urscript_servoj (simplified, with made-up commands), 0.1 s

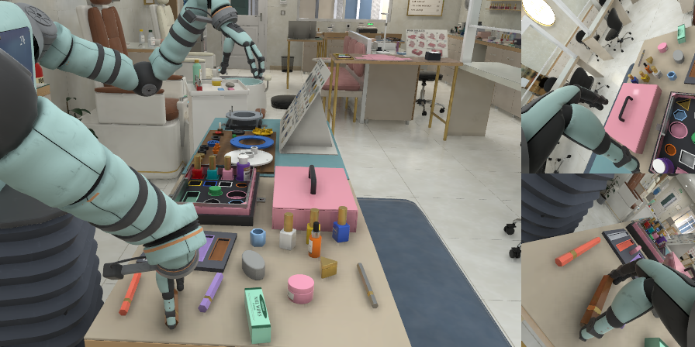R joints 64 82 -102 115 129 -26 -69, 329 -260 17, 0 0 -100, 9 100 0, 78, tips 12 -5 105, 18 85 105, 3 87 104. L joints 54 37 -3 102 111 -133 44, 516 204 309, 0 0 -100, -71 71 0, 81, tips 13 10 103, 18 -89 104, 3 -90 105. Torso joints 291. Base. Camera 331 -881 466, 20 91 -35, 98 -21 2
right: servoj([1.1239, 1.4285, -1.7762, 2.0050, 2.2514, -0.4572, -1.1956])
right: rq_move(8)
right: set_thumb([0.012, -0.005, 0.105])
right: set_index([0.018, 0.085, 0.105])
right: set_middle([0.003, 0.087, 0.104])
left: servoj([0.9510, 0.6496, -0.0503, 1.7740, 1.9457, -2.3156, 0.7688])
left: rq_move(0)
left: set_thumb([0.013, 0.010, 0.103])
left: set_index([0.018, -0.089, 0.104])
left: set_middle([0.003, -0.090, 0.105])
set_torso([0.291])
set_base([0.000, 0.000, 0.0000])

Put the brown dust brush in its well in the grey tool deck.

right: rq_move(51)
right: set_thumb([0.013, 0.005, 0.106])
right: set_index([0.017, 0.077, 0.107])
right: set_middle([0.003, 0.090, 0.105])
set_base([0.000, 0.000, -0.0001])
